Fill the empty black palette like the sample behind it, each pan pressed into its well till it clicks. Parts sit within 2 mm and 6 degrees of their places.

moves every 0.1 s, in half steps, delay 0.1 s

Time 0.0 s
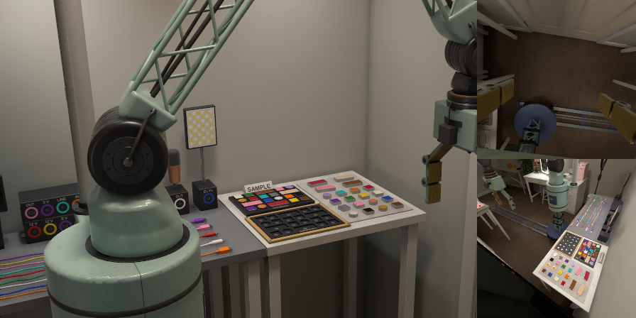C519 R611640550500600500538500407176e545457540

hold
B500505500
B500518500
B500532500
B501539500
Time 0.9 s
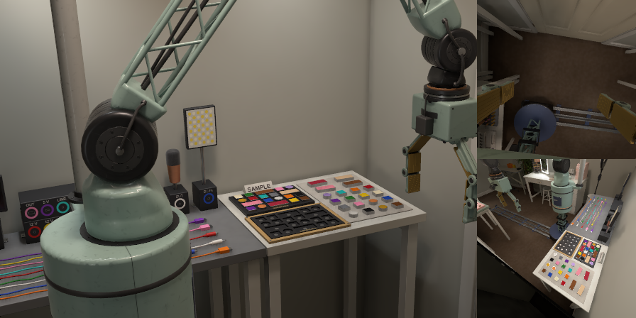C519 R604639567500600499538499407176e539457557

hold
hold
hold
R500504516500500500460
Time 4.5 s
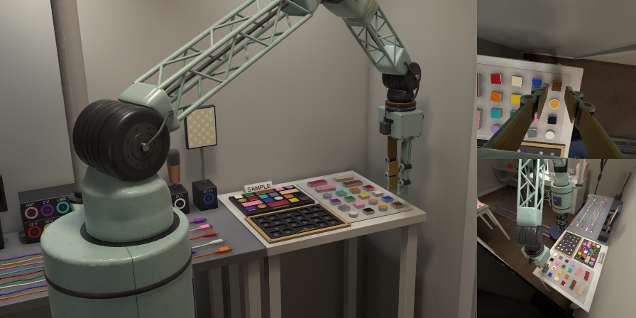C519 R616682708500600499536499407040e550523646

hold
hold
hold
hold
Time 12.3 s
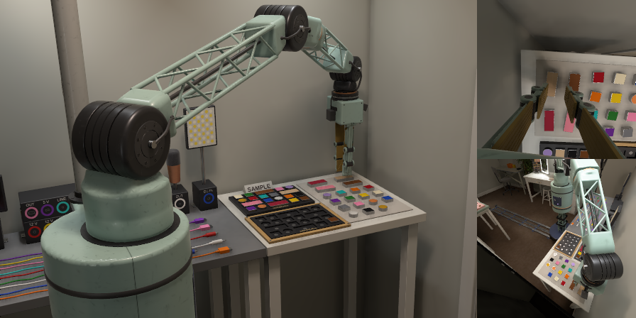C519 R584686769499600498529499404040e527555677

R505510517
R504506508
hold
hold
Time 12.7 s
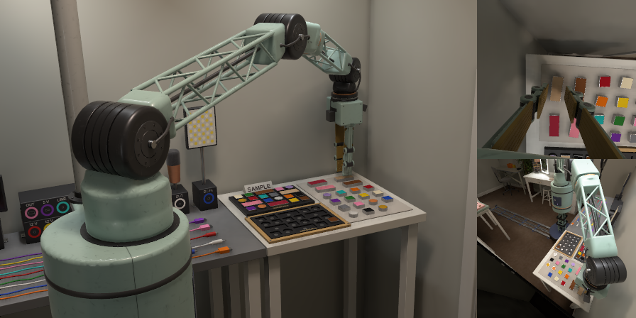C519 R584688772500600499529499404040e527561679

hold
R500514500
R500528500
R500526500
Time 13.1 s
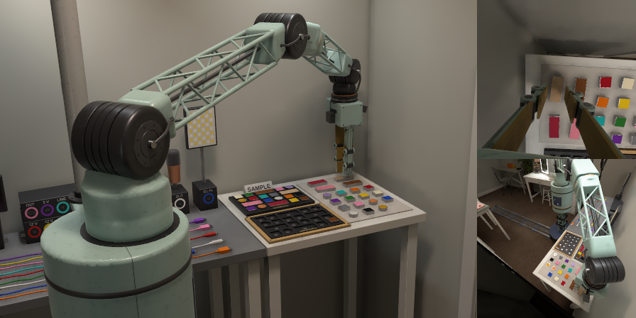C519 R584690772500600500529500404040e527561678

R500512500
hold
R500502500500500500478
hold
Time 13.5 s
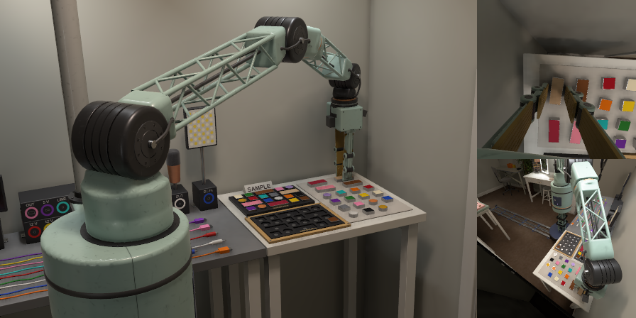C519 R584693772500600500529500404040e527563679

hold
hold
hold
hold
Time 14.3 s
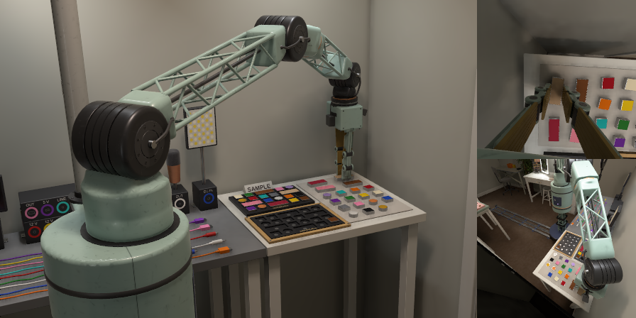C519 R584691772500600500529500404027e527562679

R489476476
R481482457499498502500
R473486438499496502500
R464492420
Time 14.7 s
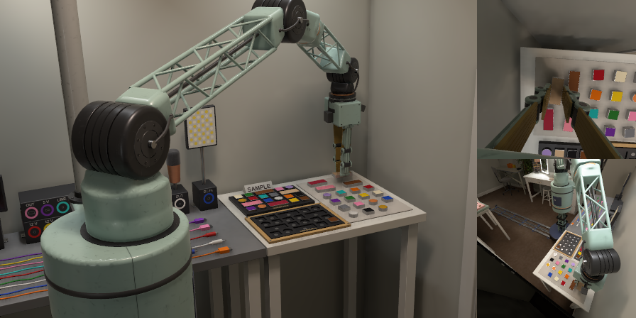C519 R581687765501600501530500405027e526550676

R460496409499498502500
R458498405496498502500
R458498405495498503500
R458498405495498503500
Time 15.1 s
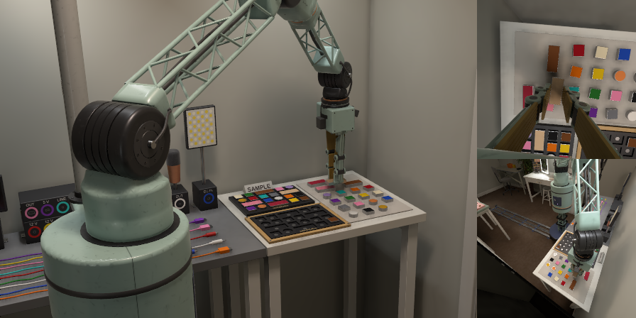C519 R573686745501600502532502405027e524527669

R458500405495496503500
R460500406
R460500406495498503500
R459500403495498503500
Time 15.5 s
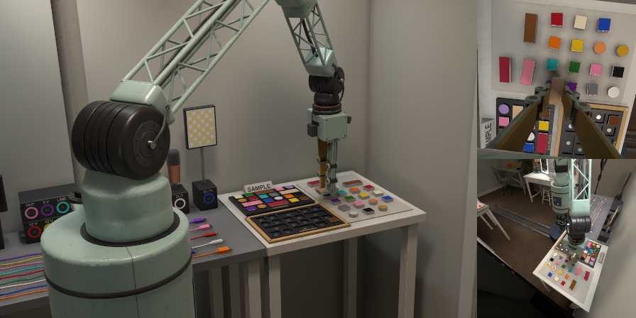C519 R563686725501600502534502406027e521511662

R461500408
R464502420496498502500
R470504432495496503500
R479504450
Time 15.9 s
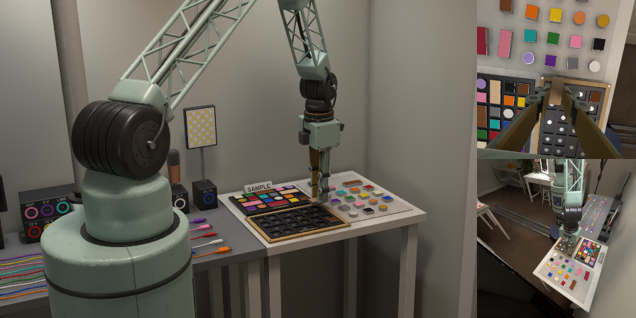C519 R555686706501600502535502406027e520501655

R486506463496498502500
R492508478
R494508488
hold
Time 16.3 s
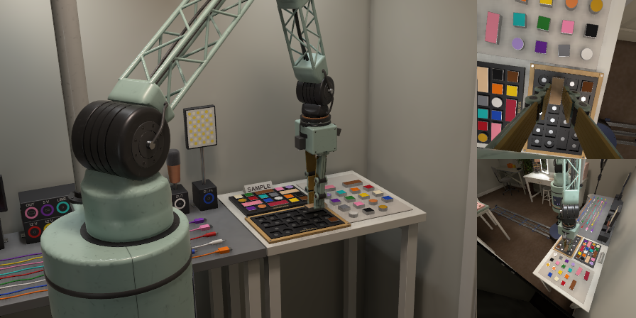C519 R552687699500600501537501407027e520498653

hold
hold
R500512500
R498524499
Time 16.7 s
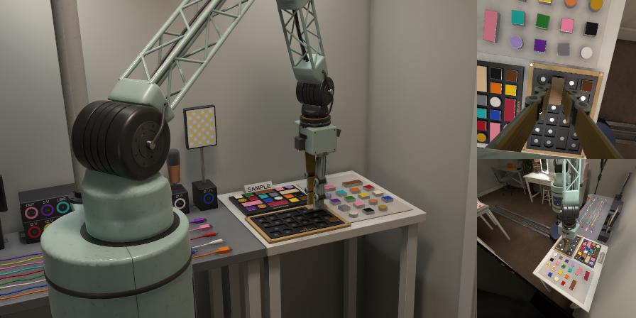C519 R552688699500600500537500407027e520499653

R500526500
R500520500
R500522500
R498528499
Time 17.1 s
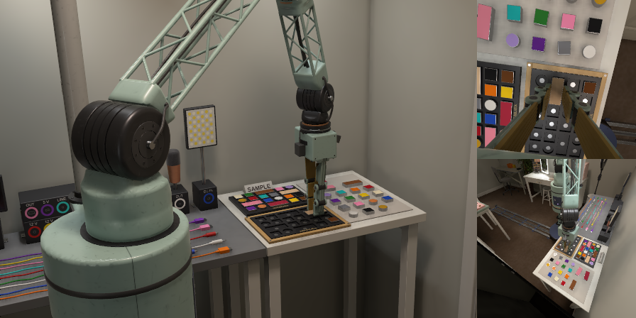C519 R552692699500600500537500407027e522502655

R498530499
hold
R498530499
hold
R498526499
R498516499
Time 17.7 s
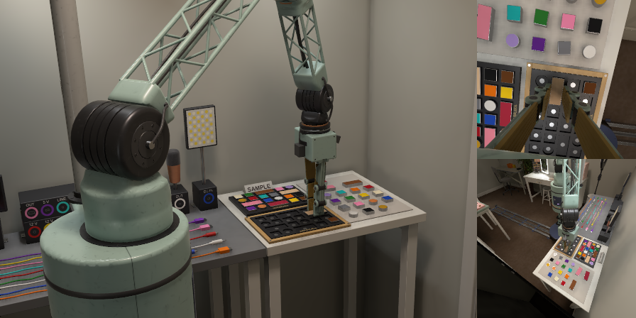C519 R552693699500600500536500407027e522502656

R498504499500500500510
R498500499499500502507
hold
hold
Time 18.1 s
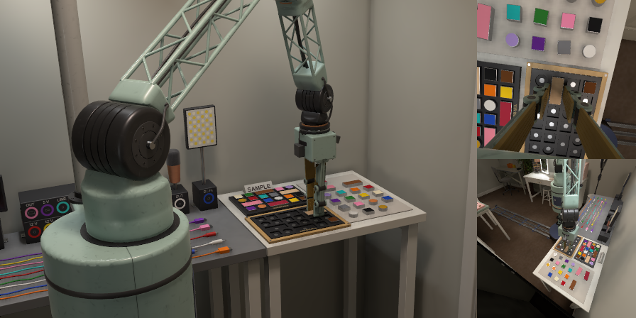C519 R551693699500600500536500407037e522502655

R500498500
R500488500
R502476501500500500506
R511472506
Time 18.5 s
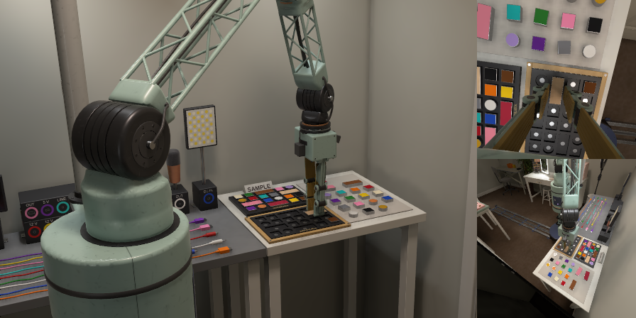C519 R552692699500600500536500407034e521502655

R522476515
R536484526
R550490537
R562498547
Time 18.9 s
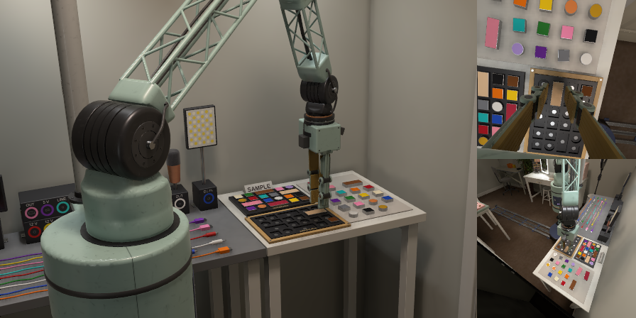C519 R556686702500600500536500407040e522500653

R573500553
R576500556
R576502556503500497500
R576502556
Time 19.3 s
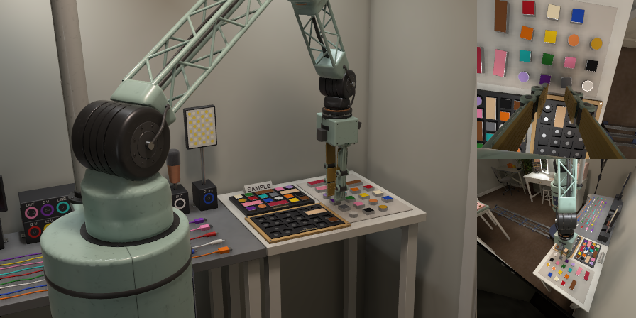C519 R571686712498600499536499407040e528508655

R574502554
R567504548
R556506542
R542506531
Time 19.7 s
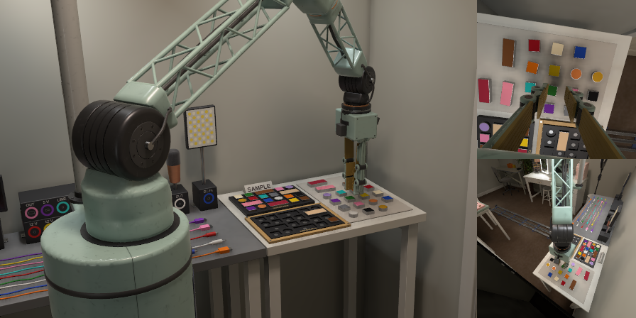C519 R586686724498600498537499407040e534520658

R529508521
R518508512
R511508509
hold
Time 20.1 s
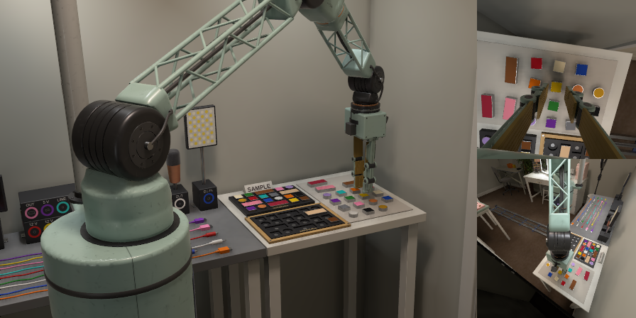C519 R593687729499600499537499407040e537527659

hold
hold
hold
R500516500
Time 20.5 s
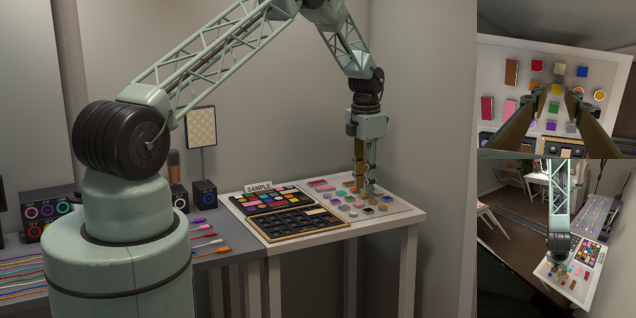C519 R594688729500600500537500407040e537527659

R498528499
R500528500
R500510500
hold
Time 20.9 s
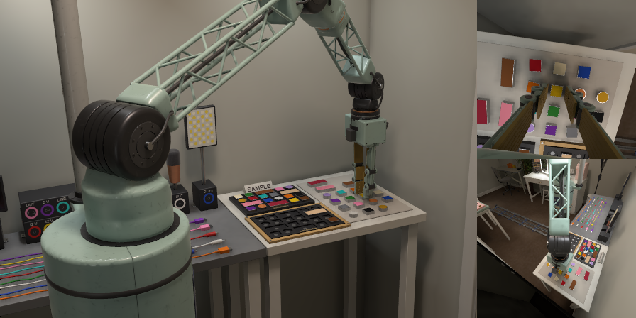C519 R594692729500600500537500407040e538530660

R500502500500500500478
hold
hold
hold
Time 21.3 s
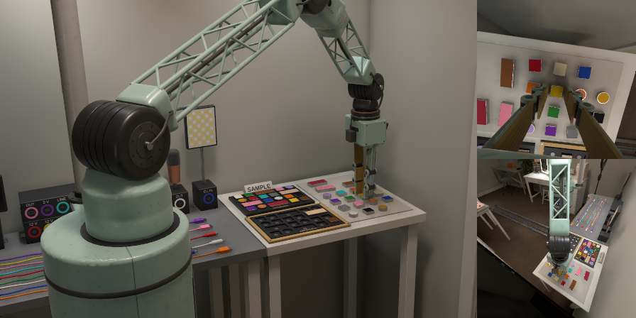C519 R594693729500600500537500407034e538530660

hold
hold
R500498500
R500486500
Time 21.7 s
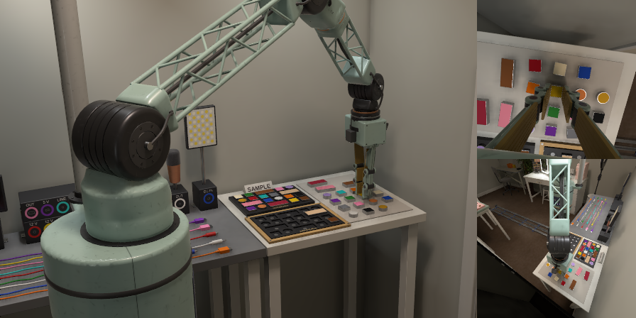C519 R594693729500600500537500407027e538530660

R498476499
R492472491
R485476480
R472482465
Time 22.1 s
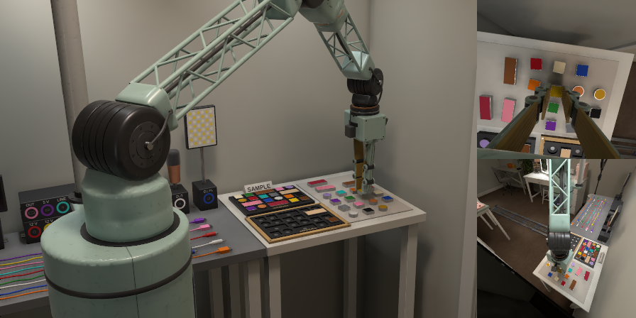C519 R593688728500600500537500407027e537526659

R460488450
R450494437
R444498429
R442500425
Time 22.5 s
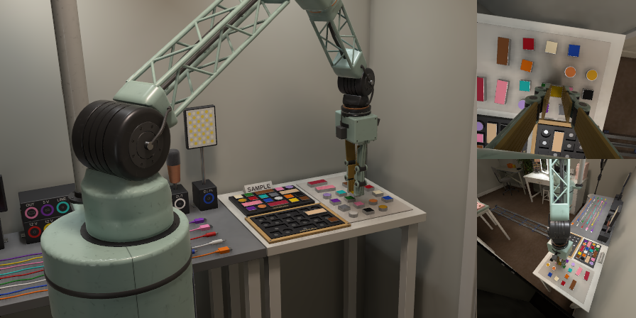C519 R584686717501600501537501407027e534515655

R440500424
R440500424
R439500426
R441500427
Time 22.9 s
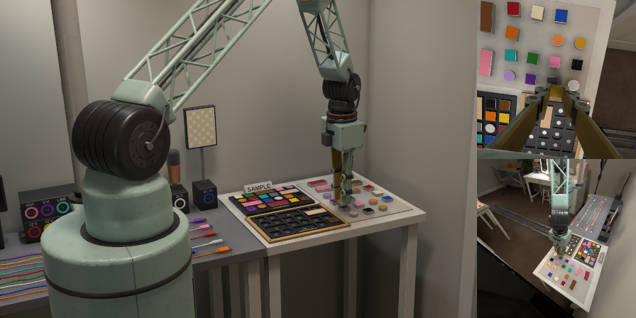C519 R571686700501600502537501407027e530503650

R442500428
R448502433
R457502445
R468504459
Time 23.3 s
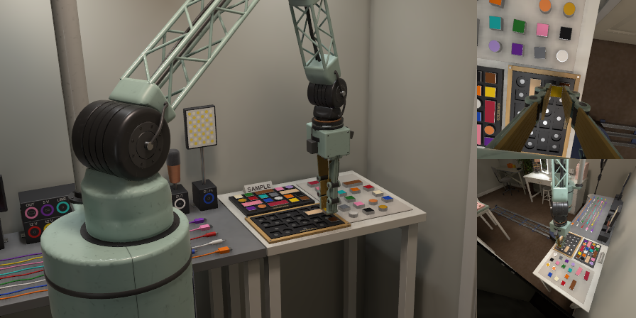C519 R559686685501600501537501407027e527495646

R477508471
R485508483
R492506491
hold
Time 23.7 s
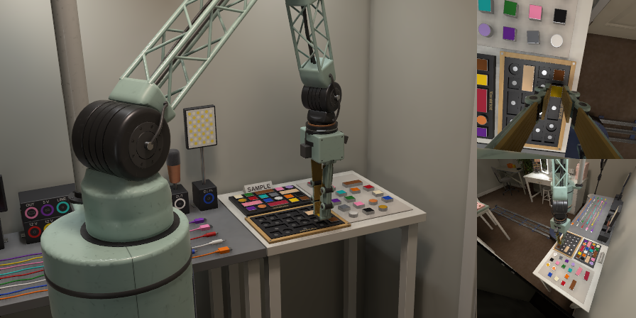C519 R554687680500600500537500407027e526494645

R500502500
R500500500
hold
R500502500
R500512500
R500522500
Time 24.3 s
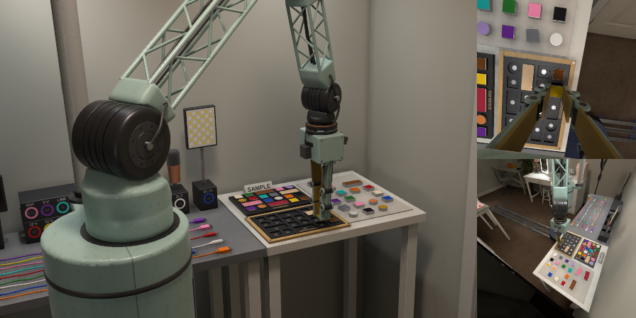C519 R554688680500600500537500407027e526494645

R500524500
R500520500
R500522500
R500528500
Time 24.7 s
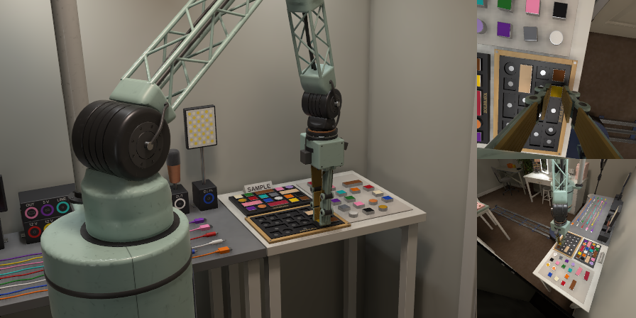C519 R554692680500600500537500407027e528498647

R500528500
hold
hold
R500514500
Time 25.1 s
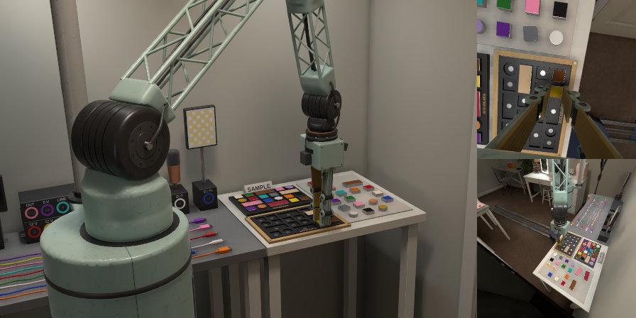C519 R554693680500600500537500407027e528498647

R500504500500500500510
R500500500500500500507
hold
hold
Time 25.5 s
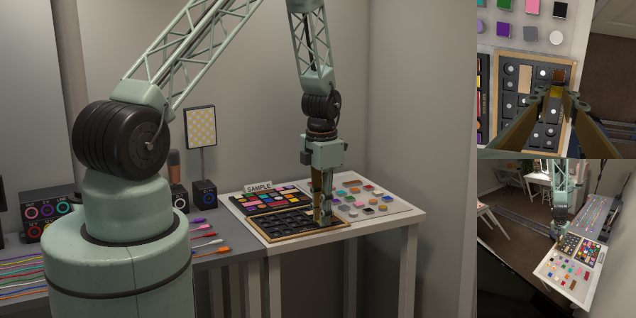C519 R554693680500600500537500407029e528498647

R500498500
R500488500
R500476500500498500506
R505472509500496500500
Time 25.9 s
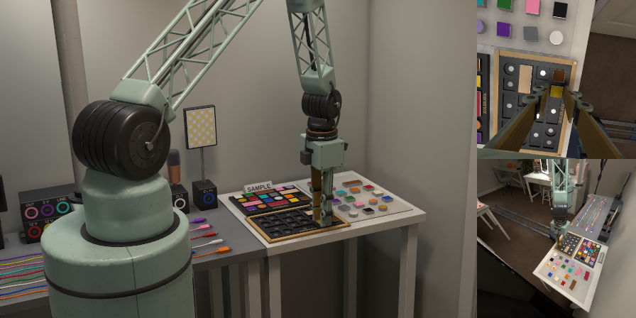C519 R554692680500600500537500407034e527497647

R517476521500494500500
R530484539500494500500
R540490552500494500500
R549498567500494500500
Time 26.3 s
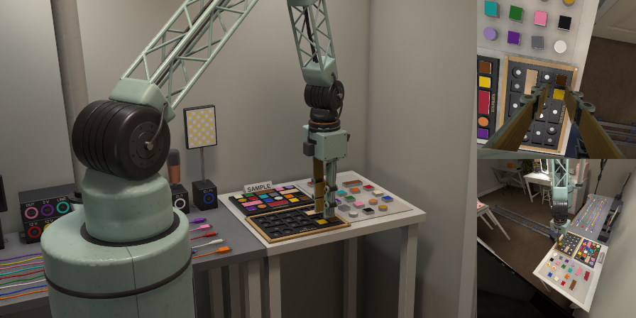C519 R558686684500600500540500408040e526495646

R555502575500492500500
R553502571501492498500
R545504559501494498500
R535504543504494498500
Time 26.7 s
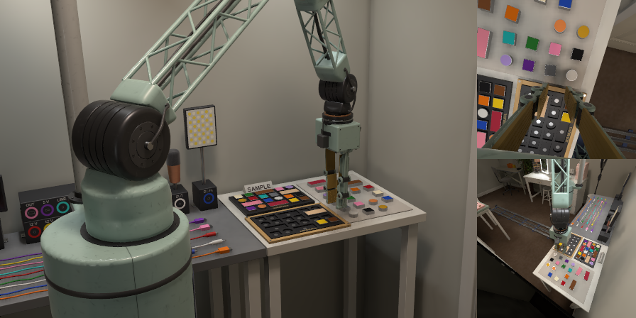C519 R569686699499600499545499411040e529503650

R525508530504494498500
R515508520
R508508512
hold
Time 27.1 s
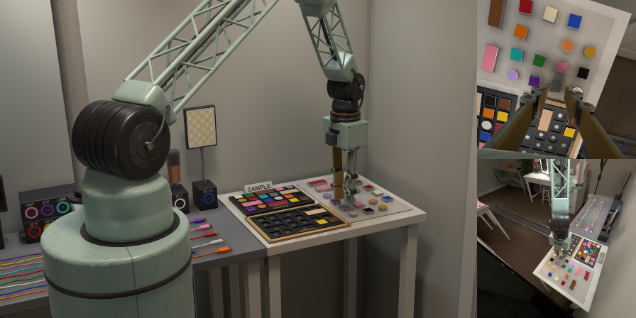C519 R574687706499600499548500412040e531508652

R500502500
hold
hold
R500514500
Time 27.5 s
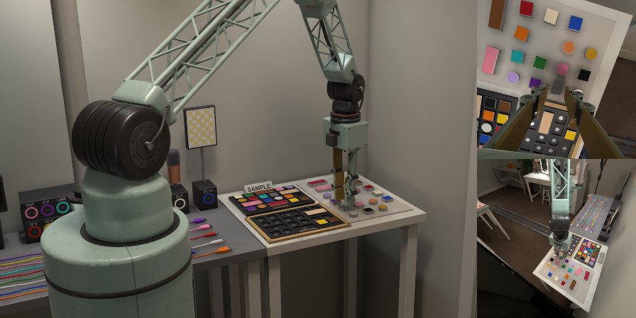C519 R575688707500600500548500412040e531508653

R498528499
R498526499
R500510500
R500500500
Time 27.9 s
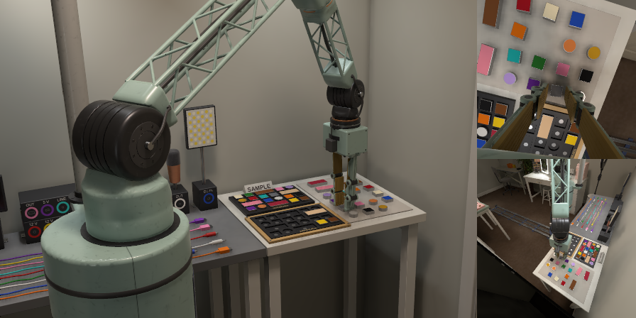C519 R575692707500600500548500412040e532511654

R500502500500500500478
hold
hold
hold
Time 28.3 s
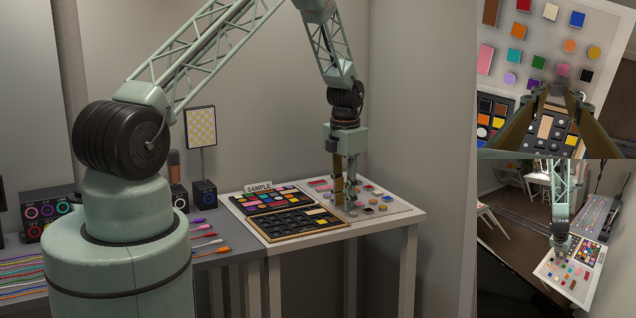C519 R574692707500600500548500412037e532511654

hold
hold
R500494500
R500482500
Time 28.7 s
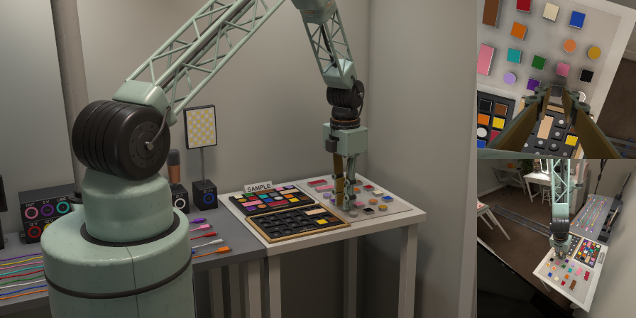C519 R575692707500600500548500412027e532511654

R494474498
R485472496500502500500
R472480490500506500500
R455488482499506502500
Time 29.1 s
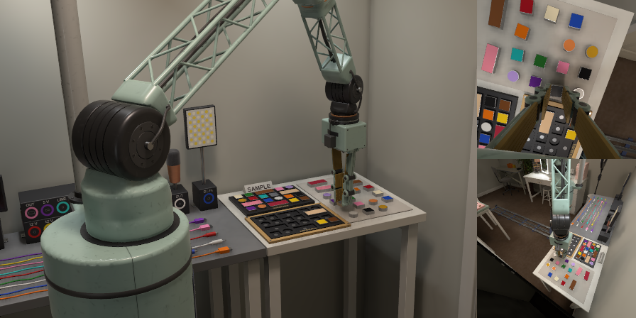C519 R573688706500600500548500412027e530507652

R441492478499506502500
R427496472497506500500
R421500470497504500500
R421500470499504502500
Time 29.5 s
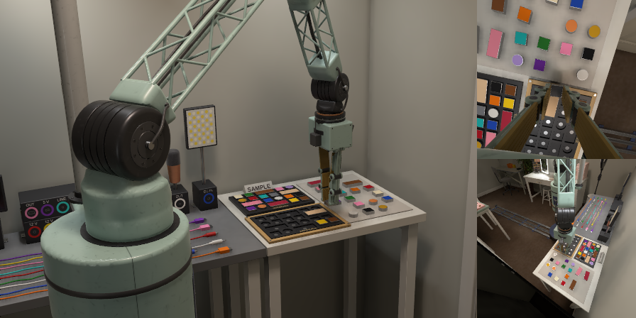C519 R561686702500600500543500410027e524500652

R426500471497506503500
R435502476497506503500
R451504481497506503500
R463506486497506503500
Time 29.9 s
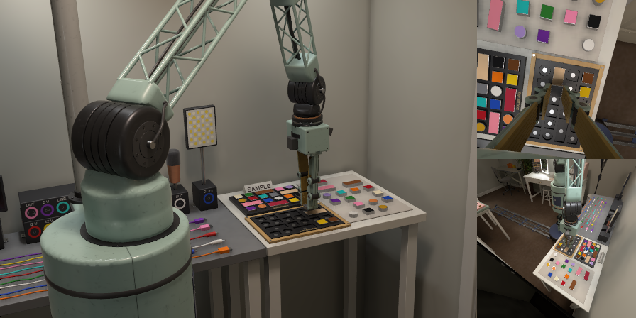C519 R545686696501600500540500408027e516495653

R476506491
R487508494500502503500
R493506497
hold
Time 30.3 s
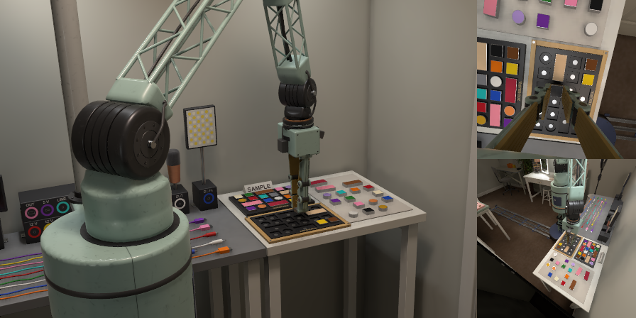C519 R539687694500600500537500407027e514494654

hold
hold
R500512500
R500522500
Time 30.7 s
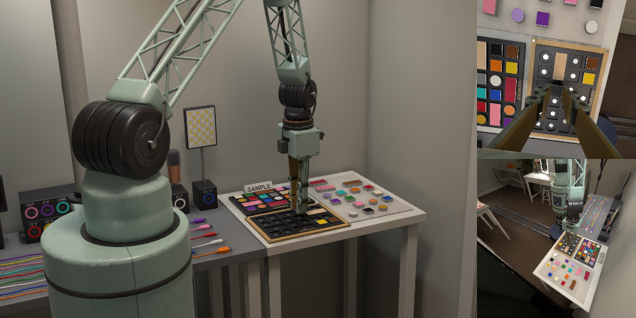C519 R539688693500600500537500407027e514495654

R500524500
R500518500
R500522500501500498500
R500528500
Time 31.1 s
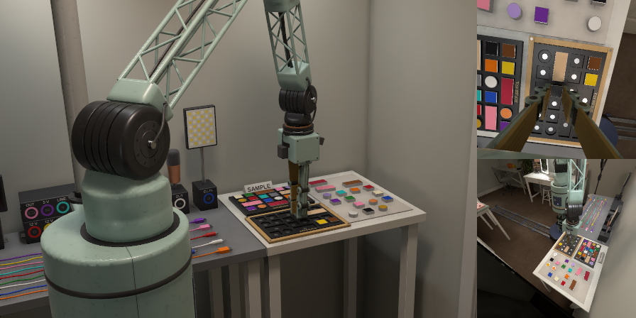C519 R539692693499600500537500407027e515498656

R500530500
hold
hold
R500516500
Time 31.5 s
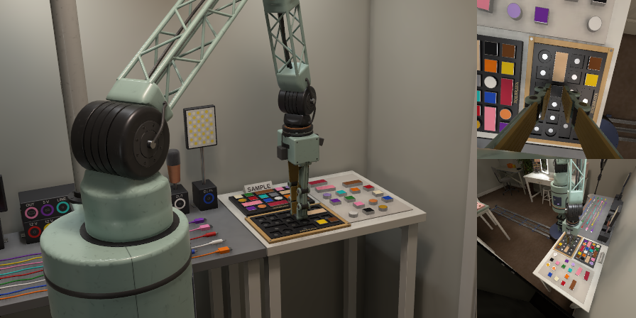C519 R539692693500600500537500407027e515498657

R500504500500500500510
R500500500500500500507
hold
hold
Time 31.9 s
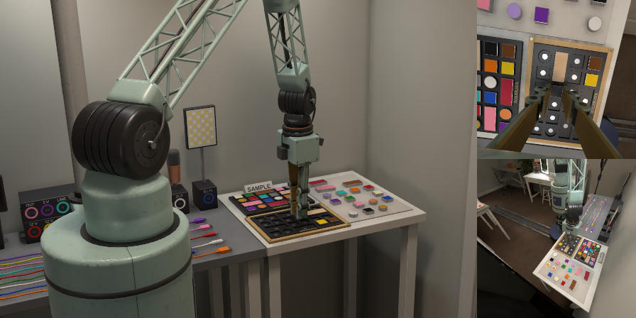C519 R539692693500600500537500407030e515498656

R500498500
R500486500
R500476503500500500503
R503472512
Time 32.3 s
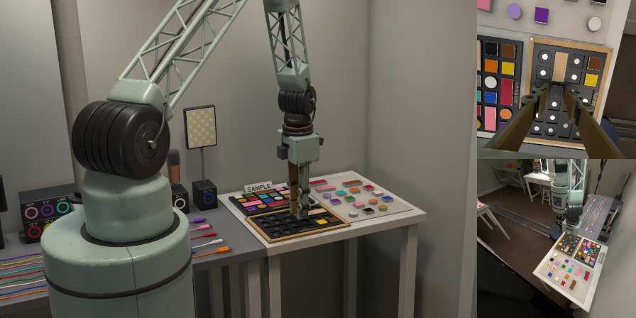C519 R539692693500600500537500407037e515497656

R509476527
R515486548
R520492567499498502500
R527498588
